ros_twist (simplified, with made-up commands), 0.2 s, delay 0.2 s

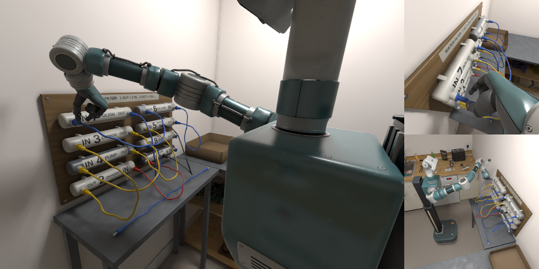R 683 77 380, 47 26 -85, 13 -97 -22, 7, tips 12 32 124, 16 63 125, 7 45 62, -10 43 56, -22 42 51. Base. Camera 6 312 505, 58 -77 -27, -79 -61 5

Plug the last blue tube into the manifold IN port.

twist: {linear: {x: -0.085, y: -0.193, z: 0.017}, angular: {x: -0.27, y: 0.12, z: 0.62}}
gripper: {position: 0.011}
thumb: {thumb_x: 0.000, thumb_y: 0.000, thumb_z: 0.000}
index: {index_x: 0.000, index_y: 0.000, index_z: 0.000}
middle: {middle_x: 0.000, middle_y: 0.000, middle_z: 0.006}
ring: {ring_x: 0.000, ring_y: 0.000, ring_z: 0.000}
little: {little_x: 0.001, little_y: -0.004, little_z: 0.014}
cmd_vel: {linear: {x: -0.001, y: -0.001}, angular: {z: 0.00}}
